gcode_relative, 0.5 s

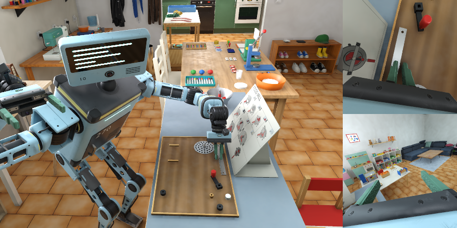R 340 -418 492, 98 -13 -17, -12 -99 9, 110. L 607 195 22, 22 -37 -90, -86 -51 0, 13. Base. Camera 941 -700 823, -48 71 -51, 84 54 -3

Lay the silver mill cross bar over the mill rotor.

T2 G91 G1 X6.0 Y-19.6 Z-0.1
